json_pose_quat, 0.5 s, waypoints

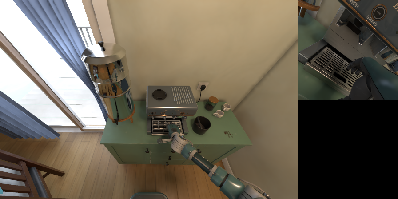R 499 -147 853, 21 0 -98, 98 -1 21, 81, tips 15 -1 124, 21 94 126, 4 94 125, -12 95 122, -28 96 106. Base. Head 0 47. Camera 132 -4 1606, 68 0 -73, 0 -100 0
{"arm": {"position": [0.499, -0.147, 0.853], "rotation": [0.075, 0.705, 0.701, 0.074], "gripper": 0.081, "thumb": [0.015, -0.001, 0.124], "index": [0.021, 0.094, 0.126], "middle": [0.004, 0.094, 0.125], "ring": [-0.012, 0.095, 0.122], "little": [-0.028, 0.096, 0.106]}, "base": [0.000, 0.000, 0.000], "head": [0.002, 0.820]}

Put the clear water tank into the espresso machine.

{"arm": {"position": [0.429, -0.151, 0.943], "rotation": [0.101, 0.708, 0.692, 0.094], "gripper": 0.050, "thumb": [0.015, 0.016, 0.124], "index": [0.021, 0.078, 0.126], "middle": [0.004, 0.077, 0.125], "ring": [-0.012, 0.077, 0.122], "little": [-0.028, 0.071, 0.109]}}
